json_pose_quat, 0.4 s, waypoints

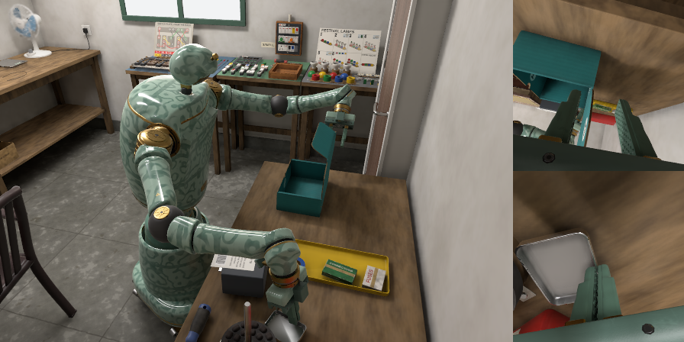R 611 -554 20, 21 -8 -97, 34 94 -1, 2. L 652 181 125, -5 -75 -66, 100 -4 -3, 40. Base. Camera 663 -1121 794, -21 82 -53, 97 24 0
{"right": {"position": [0.611, -0.554, 0.020], "rotation": [0.113, 0.172, 0.978, -0.023], "gripper": 0.002}, "left": {"position": [0.652, 0.181, 0.125], "rotation": [0.275, 0.654, 0.636, -0.305], "gripper": 0.040}, "base": [0.000, 0.000, 0.000]}

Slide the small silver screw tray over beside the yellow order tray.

{"right": {"position": [0.615, -0.539, 0.020], "rotation": [0.113, 0.156, 0.981, -0.020], "gripper": 0.000}, "base": [0.000, 0.000, -0.001]}
